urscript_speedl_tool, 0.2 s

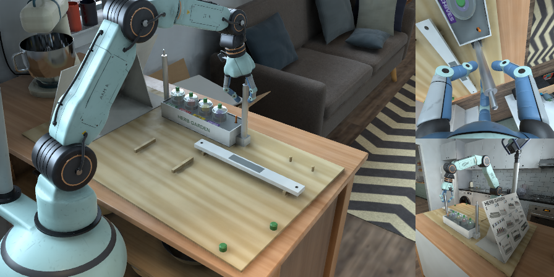R 116 701 1329, 22 98 2, 97 -22 7, 30, tips 0 -23 146, 20 11 146, -20 11 146. Base. Camera 889, 0 54 84, 100 0 0

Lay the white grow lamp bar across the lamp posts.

speedl(in_tool([0.000, 0.011, -0.048, 0.00, 0.00, 0.00]), a=5)
rq_move(199)
set_thumb([0.000, 0.000, 0.000])
set_index([0.000, 0.000, 0.000])
set_middle([0.002, -0.005, 0.000])
set_base([0.000, 0.000, 0.00])
